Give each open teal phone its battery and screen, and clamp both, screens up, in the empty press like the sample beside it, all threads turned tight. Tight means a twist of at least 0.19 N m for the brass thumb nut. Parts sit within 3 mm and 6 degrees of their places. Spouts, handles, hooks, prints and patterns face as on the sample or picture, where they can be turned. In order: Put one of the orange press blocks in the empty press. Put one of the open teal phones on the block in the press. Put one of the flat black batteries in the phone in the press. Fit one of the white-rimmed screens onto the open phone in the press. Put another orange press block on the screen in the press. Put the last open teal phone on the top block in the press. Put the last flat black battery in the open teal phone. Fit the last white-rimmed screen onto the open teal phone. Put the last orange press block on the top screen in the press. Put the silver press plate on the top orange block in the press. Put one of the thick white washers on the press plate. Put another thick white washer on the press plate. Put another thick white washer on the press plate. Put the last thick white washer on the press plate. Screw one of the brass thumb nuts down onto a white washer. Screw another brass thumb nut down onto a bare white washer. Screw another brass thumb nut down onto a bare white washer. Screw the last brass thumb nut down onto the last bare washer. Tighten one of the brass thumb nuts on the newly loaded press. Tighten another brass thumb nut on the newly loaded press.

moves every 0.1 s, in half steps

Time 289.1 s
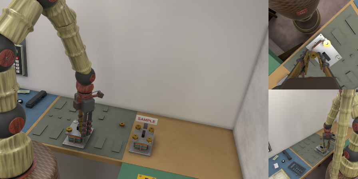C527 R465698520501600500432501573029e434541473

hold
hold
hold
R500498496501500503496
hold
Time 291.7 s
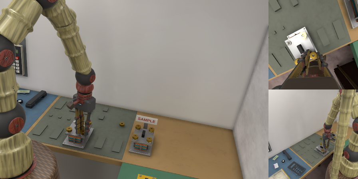C527 R465698520501600500577500436026e434541473

R501498498500614500500
R501498498501614498500
R501498498501614498500
R501498498501614498500
R501498498503614499500
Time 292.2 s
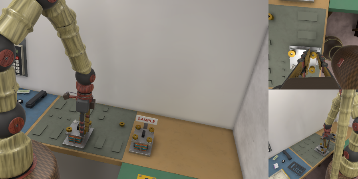C527 R465699520501600500484500401026e434541473

R502498497503614499500
R502498497501614498500
R502498497500614500500
R502498497500614500500
R502498497501614498500
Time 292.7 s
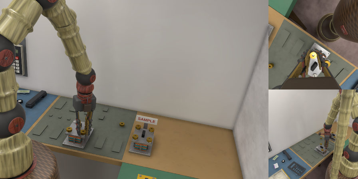C527 R465699520500600500407500464026e435541473

R502498497501610498510
R502498497500592500505
R502498497500562500500
R502498497498512499500
R499496497501464498500
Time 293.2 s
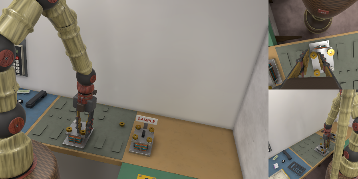C527 R466699520500600500404500527033e435541473

R498496499500424500500
R499498497500400500500
R499498497500388500500
R500498496500386500500
R502496497500386500500
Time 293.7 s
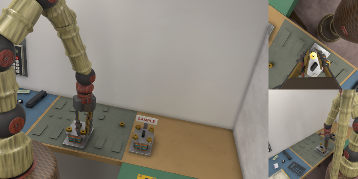C527 R465699520501600500417501444031e434541473

R502496497500386500500
R501498498500386500500
R501498498500386500500
R501498498499386502500
R501496498499386502500
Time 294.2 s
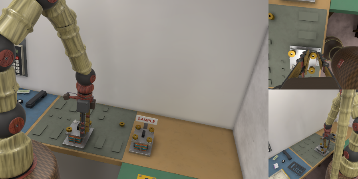C527 R466699520501600500507500400031e435541473

R499496497500386500500
R498496496500386500500
R498498496500386500500
R499498497500386500500
R500498496500386500500
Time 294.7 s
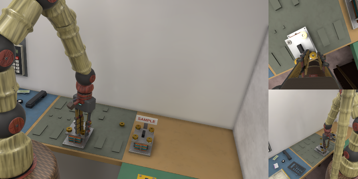C527 R465699520501600500589499455031e434541473

R502498497500386500500
R501498498500386500500
R500496500500386500500
R500496500500386500500
R501498498500386500500
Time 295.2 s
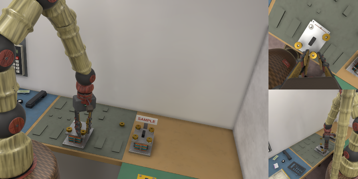C527 R465699520501600500584499555031e434541473

R501498498500386500500
R501496498500388500500
R499496497500388500500
R499498497500386500500
R499498497500386500500
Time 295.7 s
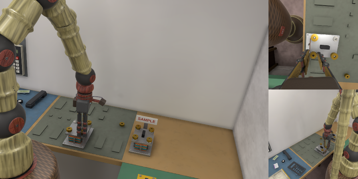C527 R465699520501600500496500600031e434541473

R501498498500390500487
R501496498500408500500
R501496498500434500500
R499496497500464500500
hold
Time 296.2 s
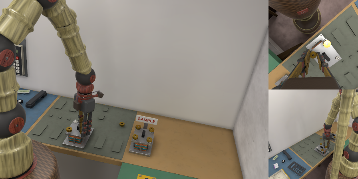C527 R465699520501600500431500573026e434541473

hold
hold
hold
R500498496500500500490
hold
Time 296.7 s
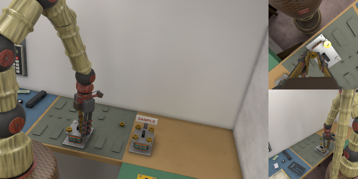C527 R465699520501600501431500572025e434541473

hold
R500498496500524500500
R500498496500550500500
R500498496500580500500
R500498496500602500500
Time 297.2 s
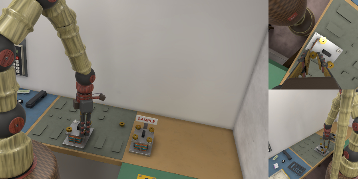C527 R465699520501600501467500594025e434541473

R500498496500612500500
R499498497500614500500
R499498497500616500500
R499498497502616501500
R499498497502614501500
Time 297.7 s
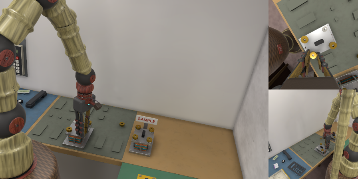C527 R465699520501600500565499576025e434541473

R499498497502614501500
R499498497500614500500
R499498497500614500500
R501498498500614500500
R501498498500614500500
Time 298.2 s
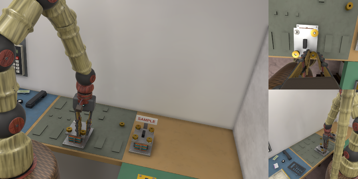C527 R465699520501600500598499483025e434541473

R501498498500614500500
R501498498501614498500
R501498498501614498500
R501498498501614498500
R501498498501614498500
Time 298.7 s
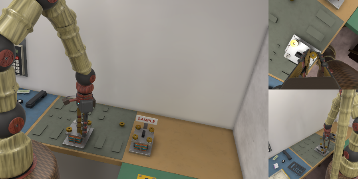C527 R465699520501600500535500406025e435541473

R501498498501614498500
R501498498501614498500
R501498498500614500500
R502498497501614498500
R502498497501614498500
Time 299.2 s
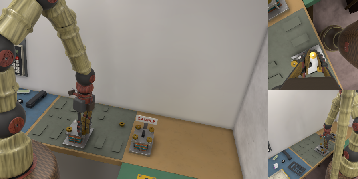C527 R465699520501600500437500423025e434542473

R502498497501614498500
R502498497501614498500
R502498497501614498500
R502498497501610498500
R502498497500590500500
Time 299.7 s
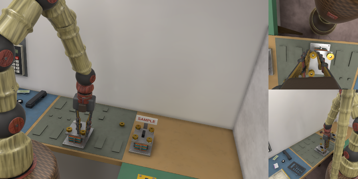C527 R465699520500600500401500513025e434542473

R502498497500566500500
R500498496500536500500
hold
hold
R500498496500498500510
R500498496500498500506
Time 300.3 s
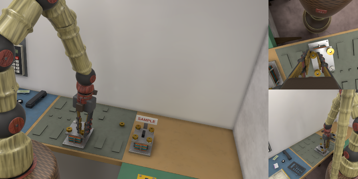C527 R465699520500600500406500534025e435542473

hold
R500498496500494500500
R502496497500478500500
R501496498500456500500
R499496497500430500500
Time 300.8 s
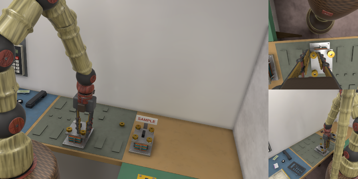C527 R465699520500600500401500513031e435542473

R499498497500408500500
R499498497500396500500
R501498498500394500500
R502496497500394500500
R502496497500396500500
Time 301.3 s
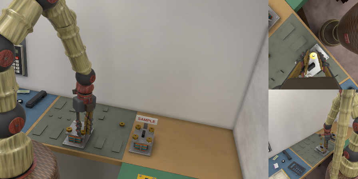C527 R465699520501600500431501427031e434542473

R502498497502396501500
R501498498500394500500
R501498498500394500500
R500496500500394500500
R499496497499394502500
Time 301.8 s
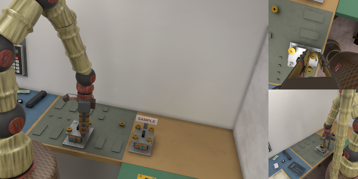C527 R466699520501600501521500402031e434542473

R499498497500394500500
R499498497500396500500
R498498496500396500500
R498496496500394500500
R500498496500398500487
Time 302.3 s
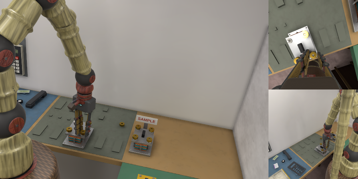C527 R465699520501600500592499461031e434541472

R501498498500416500500
R503498499500440500500
R500496500500466500500
R501496498
hold
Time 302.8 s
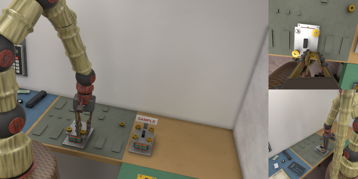C527 R465699520501600500600499498026e434542473

hold
R501496498500502500490
hold
R501496498500500500500
hold
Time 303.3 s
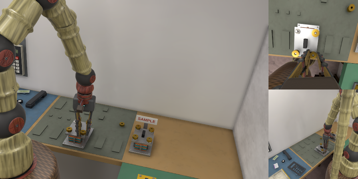C527 R465699520501600500600499498025e435542473

hold
R501496498500522500500
R501496498500546500500
R501496498500574500500
R501496498500594500500
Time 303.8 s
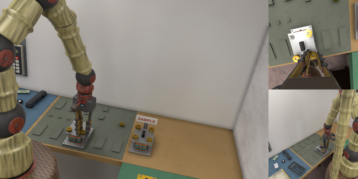C527 R465699520500600500591500459025e435542473

R501496498501604498500
R501496498501604498500
R501496498501604498500
R501496498501606498500
R501496498501606498500
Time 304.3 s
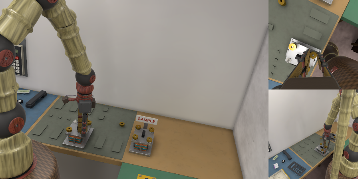C527 R465699520501600500518500402025e434542473

R501496498500606500500
R502496497500606500500
R502496497501606498500
R502496497501606498500
R499498497500474500500
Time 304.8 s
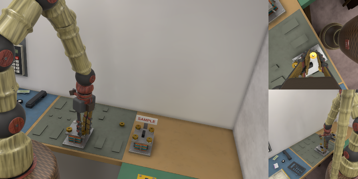C527 R465699520501600500436501423025e434542473

hold
hold
hold
hold
R499498497499518502500
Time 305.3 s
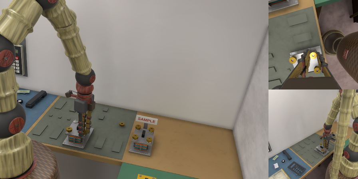C527 R465699520501600500463501407025e434542473

R499498497499538502500
R499498497500548500500
R499498497500548500500
R499498497500548500500
R499498497500546500500
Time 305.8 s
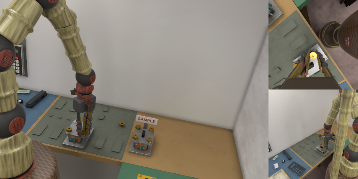C527 R465699520500600500429500430025e434542473

R499496497500530500500
hold
hold
R500496496500520500500
R500496496500534500500
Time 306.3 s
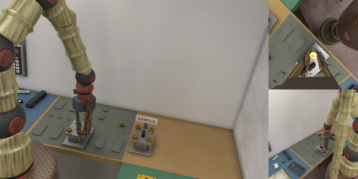C527 R465699520501600500419501442025e434542473

R500496496500528500500
hold
hold
R499496497500502500510
R499496497500502500507
hold
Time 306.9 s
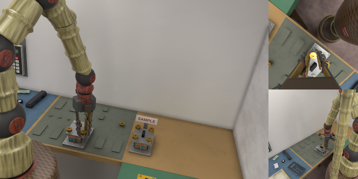C527 R465699520501600500414501449026e434542473

hold
hold
R503498499
hold
R501494498
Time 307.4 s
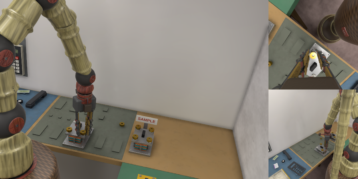C527 R465699520501600500414501449032e434542473

R499490497500500500503
R499482497
R501476498500498500500
R506472501502494501500
R510472506502486501500
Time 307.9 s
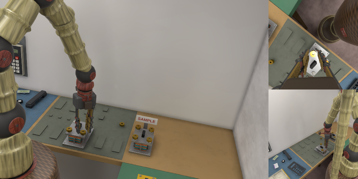C527 R465695520500600501415501448035e433540470

R520476517500472500500
R532484529500458500500
R545492542499442502500
R555496552500428500500
R563500562500416500500
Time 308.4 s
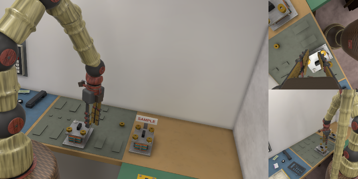C527 R475692530500600500445500417035e437541475

R568506565500408500500
R571514567503402499500
R570520569503402499500
R570528569503402499500
R571536567503404499500
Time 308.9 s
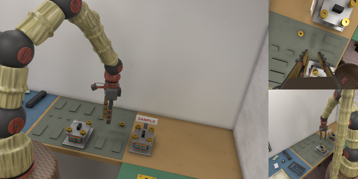C527 R493697548499600500528500404035e450552490

R566538564503410499500
R559536557501418498500
R547530545501432498500
R537522535503446499500
R524514522503464499500
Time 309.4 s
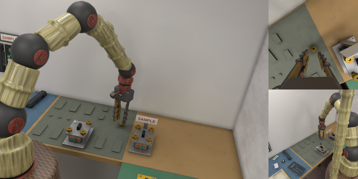C527 R508706563499600499583500444035e461565502

R513508513504478498500
R506500506
R502496501501498498500
hold
R499498497500500500500
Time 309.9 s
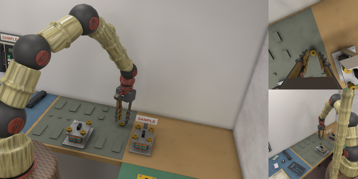C527 R510707565500600500588500452035e462567503

hold
hold
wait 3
R500502500
R500508500
R501516498
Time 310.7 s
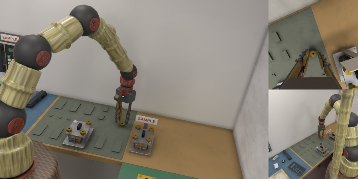C527 R510709565500600500588500452035e463568504

R499520497
R499518497
R498512499501500498500
hold
R499498497
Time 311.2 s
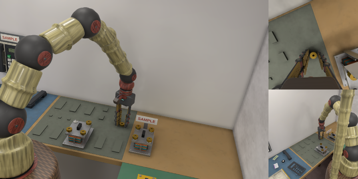C527 R510713565501600500588500452035e464570505

hold
R499496497500500500488
hold
R499498497
hold
hold
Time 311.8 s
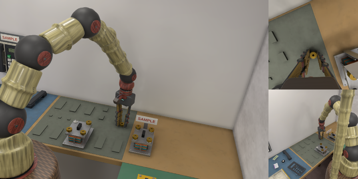C527 R510713565501600500588499452026e464570505

hold
R500496500
R500496500500500500496
hold
hold
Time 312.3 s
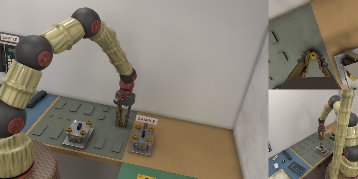C527 R510713565501600500588499452026e464570505

hold
hold
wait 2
R498490496502498501500
R496480495502494501500
R490462494500484500500
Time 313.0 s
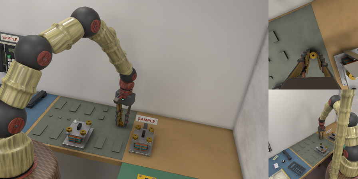C527 R510712565500600501589500454026e463569504

R482448491500472500500
R470434488500456500500
R458430484500442500500
R449440480498426499500
R442458476497414501500
